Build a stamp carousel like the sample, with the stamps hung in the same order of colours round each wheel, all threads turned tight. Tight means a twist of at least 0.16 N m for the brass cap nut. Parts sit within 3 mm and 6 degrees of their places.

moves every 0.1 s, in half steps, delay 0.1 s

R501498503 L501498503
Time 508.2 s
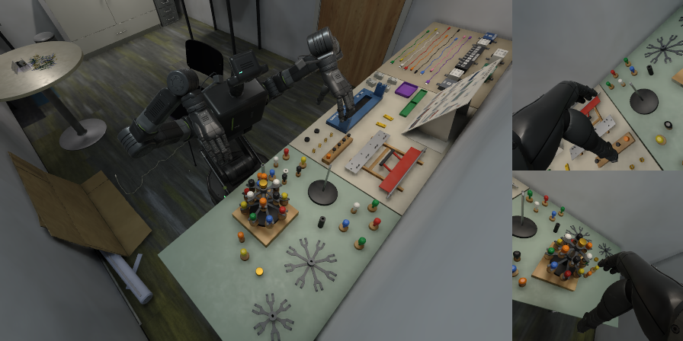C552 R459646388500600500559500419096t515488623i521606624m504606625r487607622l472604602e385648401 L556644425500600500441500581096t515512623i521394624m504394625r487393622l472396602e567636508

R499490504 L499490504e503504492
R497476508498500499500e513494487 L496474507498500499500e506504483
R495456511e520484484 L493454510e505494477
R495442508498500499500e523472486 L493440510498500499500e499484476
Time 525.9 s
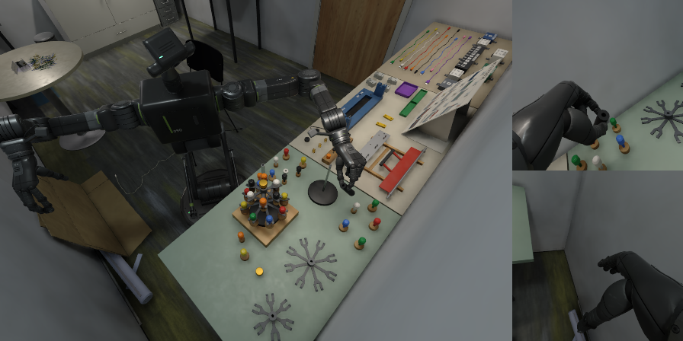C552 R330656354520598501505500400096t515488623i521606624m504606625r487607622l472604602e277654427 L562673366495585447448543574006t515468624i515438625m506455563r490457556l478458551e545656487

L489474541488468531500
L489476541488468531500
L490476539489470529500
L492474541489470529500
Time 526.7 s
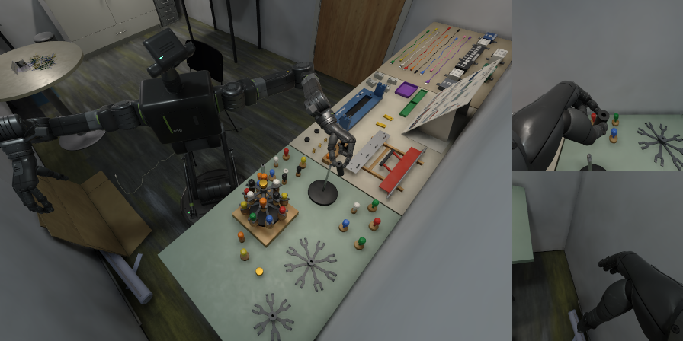C552 R330656354520598501505500400096t515488623i521606624m504606625r487607622l472604602e277655427 L559663381490571430411524538006t515468624i515438625m506455563r490457556l478458551e541656501

L489476541488470531500
L490478539489472529500
L490482539489472529500
L492496530491476522500
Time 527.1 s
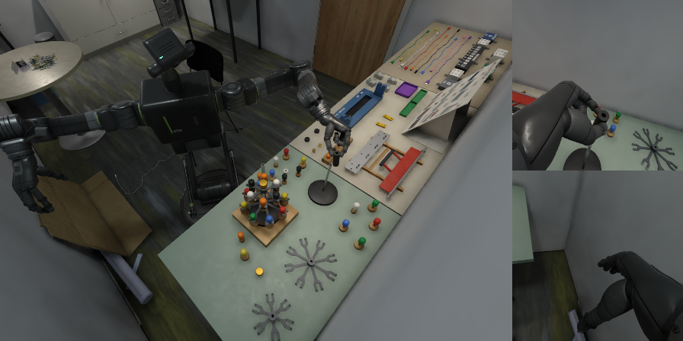C552 R330656354520598501505500400096t515488623i521606624m504606625r487607622l472604602e277655427 L557659389491563423402508518006t515468624i515438625m506455562r490457556l478458551e539656505

L494518520495484515500
L497528508e494506511
L499520501500498503500
hold
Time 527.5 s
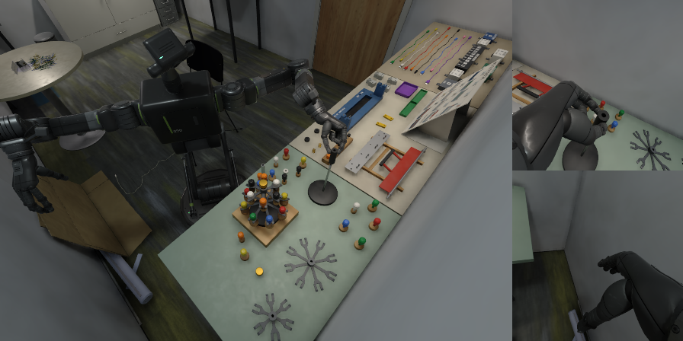C552 R330657354520598501505500400096t515488623i521606624m504606625r487607622l472604602e277655427 L556662392492561421401501511006t515468624i515438625m506455562r490457556l478458551e538657508

hold
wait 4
L502500496
hold
hold
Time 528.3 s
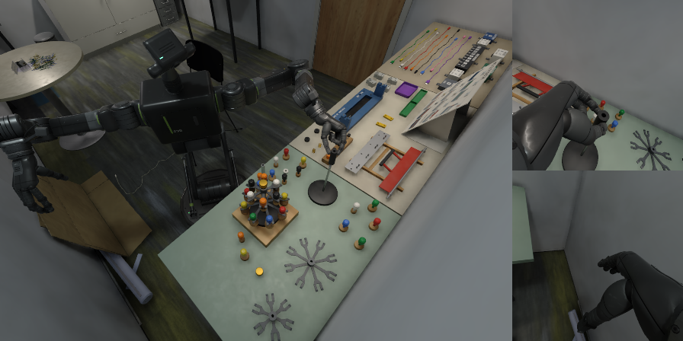C552 R330656354520598501505500400096t515488623i521606624m504606625r487607622l472604602e277655427 L556662391492561421401501511006t515468624i515438625m506455562r490457556l478458551e538657508

hold
L499500499501500501500
L500504497503500503500
L499506496503500503500
L499506496503500503500
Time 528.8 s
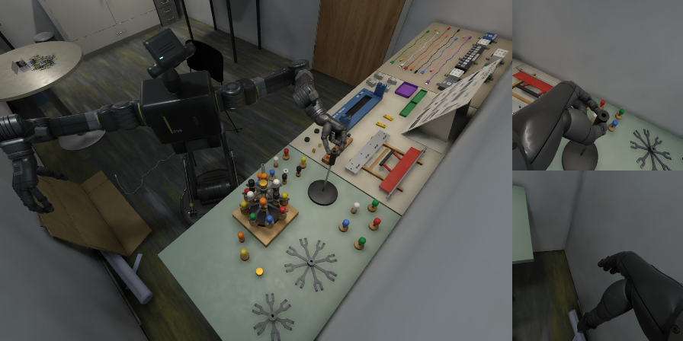C552 R330656354520598501505500400096t515488623i521606624m504606625r487607622l472604602e277655427 L556663391491561421401500511006t515468624i515438625m506455562r490457556l478458551e538657507

L500504497
hold
hold
hold
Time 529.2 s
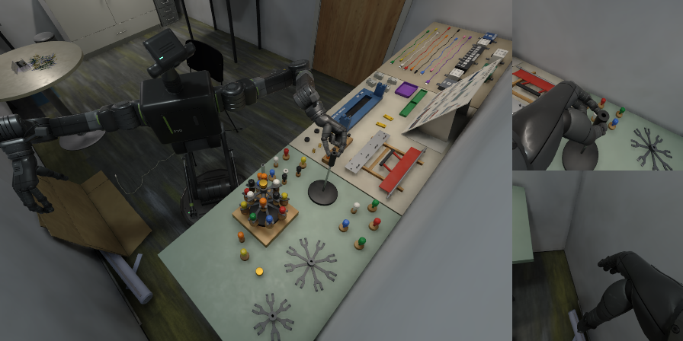C552 R330656354520598501505500400096t515488623i521606624m504606625r487607622l472604602e277655427 L556664391491562422401499511006t515468624i515438625m506455562r490457556l478458551e538657507

L499500499503500500500
hold
L499502499
L500504500
L500508500t503481494
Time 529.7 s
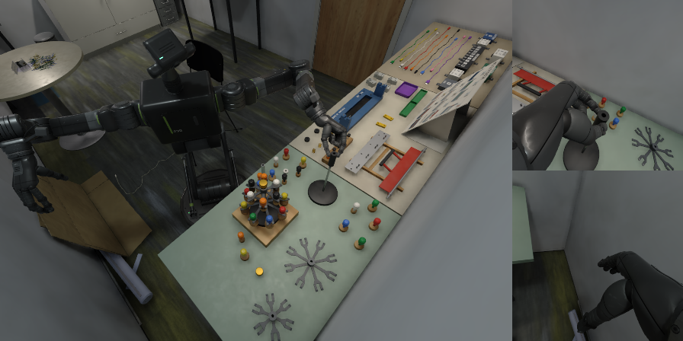C552 R330656354520598501505500400096t515488623i521606624m504606625r487607622l472604602e277655427 L556665391491563423401499511006t515468624i515438625m506455562r490457556l478458551e539657506

L500508500
hold
hold
hold
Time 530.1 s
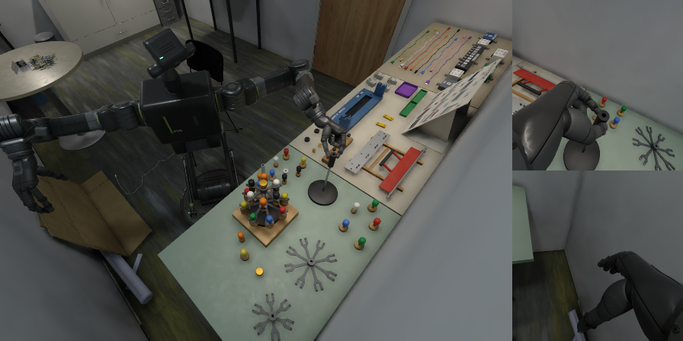C552 R330656354520598501505500400096t515488623i521606624m504606625r487607622l472604602e277655427 L556666391491563423401499511006t515468624i515438625m506455562r490457556l478458551e538657507

L500520497
L500544497
L499570499
L500588500
L500594500
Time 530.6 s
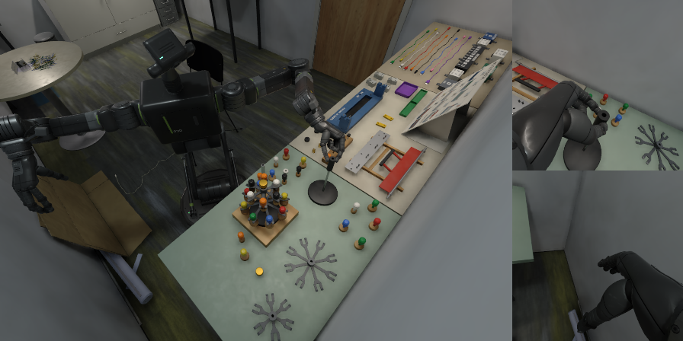C552 R330656354520598501505500400096t515488623i521606624m504606625r487607622l472604602e277655427 L556675391491563423401499511006t515468624i515438625m506455562r490457556l478458551e537656509

L500596500e498506504
L500596500
L500594497
L500588500
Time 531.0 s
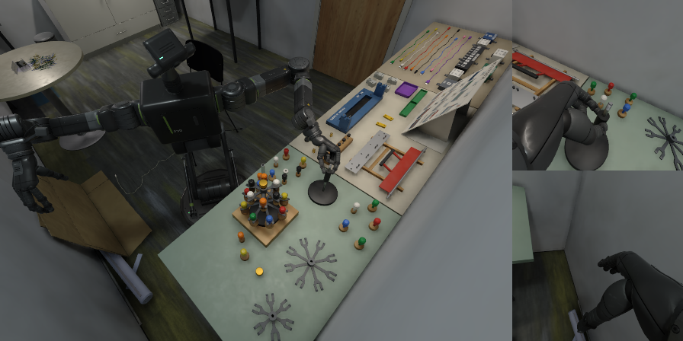C552 R330656354520598501505500400096t515488623i521606624m504606625r487607622l472604602e277655426 L556694391491563423401499511006t515468624i515438625m506455562r490457556l478458551e537657509

L499578499t501486495i502513496
L499556499t501495499i501505499
L500536497t500501500i500499500
Li500499500
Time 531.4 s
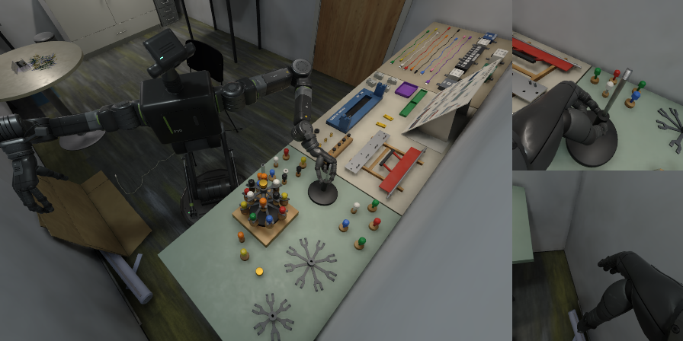C552 R330656354520598501505500400096t515488623i521606624m504606625r487607622l472604602e277655426 L556708391491563423401499511007t515469624i515437625m506455562r490457556l478458551e539658506

L500504500t501502500i500498500
Lt501502500i500498500
Lt501506500i500495500m500500502r500501501l500501501
Lt500508500i500493500r500501502l501503503
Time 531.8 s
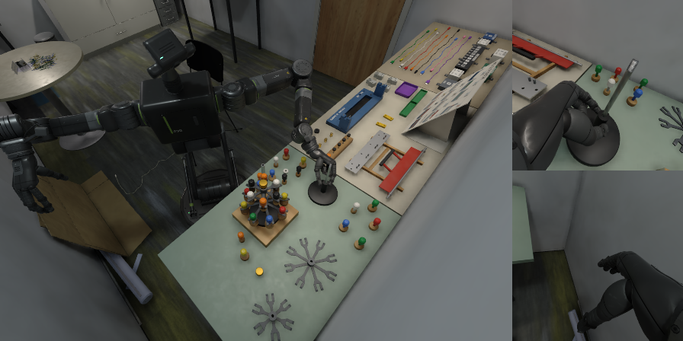C552 R330656354520598501505500400096t515488623i521606624m504606625r487607622l472604602e277655426 L556709391491563423401499511011t516471624i515435625m506455562r490457556l478458551e539658506

Lm500502507r500502506l501502505
Lm500502508r500501504l500501503
Lm500501508r500502506l500499504
L501494507t500501500i500498500m500499505r500501505l501501504
